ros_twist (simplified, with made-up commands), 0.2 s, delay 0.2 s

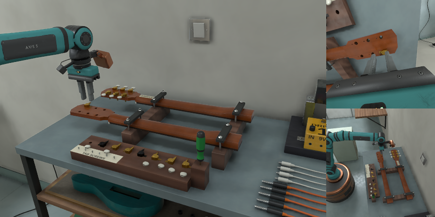R 770 -154 129, 0 -1 -100, 5 100 -1, 26. Base. Camera -72 -845 555, 83 37 -42, 39 -92 -4

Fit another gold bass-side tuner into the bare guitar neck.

twist: {linear: {x: -0.090, y: -0.202, z: -0.008}, angular: {x: 0.00, y: 0.00, z: 0.00}}
gripper: {position: 0.026}
cmd_vel: {linear: {x: 0.000, y: 0.000}, angular: {z: 0.00}}
